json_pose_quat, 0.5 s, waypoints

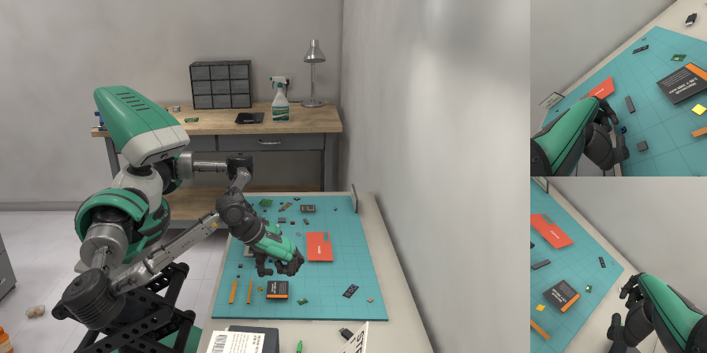R 540 -359 141, 0 0 -100, 98 18 0, 16, tips 17 25 106, 17 69 107, 6 43 74, -10 40 66, -22 39 60. L 498 -111 20, 0 0 -100, -99 -12 0, 10, tips 18 -29 106, 17 -65 108, 7 -43 74, -10 -40 66, -21 -39 60. Base. Camera 583 -1165 752, -8 91 -40, 100 6 -4
{"right": {"position": [0.540, -0.359, 0.141], "rotation": [0.003, -0.638, -0.770, 0.000], "gripper": 0.016, "thumb": [0.017, 0.025, 0.106], "index": [0.017, 0.069, 0.107], "middle": [0.006, 0.043, 0.074], "ring": [-0.010, 0.040, 0.066], "little": [-0.022, 0.039, 0.060]}, "left": {"position": [0.498, -0.111, 0.020], "rotation": [0.000, 0.747, -0.665, 0.001], "gripper": 0.010, "thumb": [0.018, -0.029, 0.106], "index": [0.017, -0.065, 0.108], "middle": [0.007, -0.043, 0.074], "ring": [-0.010, -0.040, 0.066], "little": [-0.021, -0.039, 0.060]}, "base": [0.000, 0.000, 0.000]}

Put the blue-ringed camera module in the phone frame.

{"right": {"middle": [0.006, 0.044, 0.075], "ring": [-0.009, 0.040, 0.066], "little": [-0.021, 0.039, 0.060]}, "left": {"position": [0.500, -0.111, 0.010], "rotation": [-0.002, 0.752, -0.660, -0.004], "index": [0.018, -0.065, 0.108]}}
